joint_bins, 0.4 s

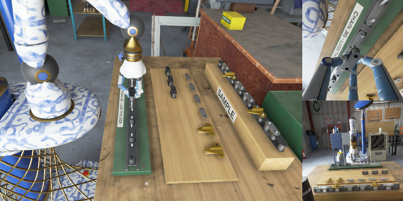R joints -27 2 -26 131 1 48 -1, 370 11 77, 0 1 -100, 100 2 0, 8, tips 0 -14 146, 8 8 143, -8 7 144. Torso joints 503. Base. Camera 381 -628 533, 7 79 -60, 100 -5 5

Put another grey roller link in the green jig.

129 131 128 129 131 125 122 0 128 128 128 128 128 128 128 128 128 128 128 128 128
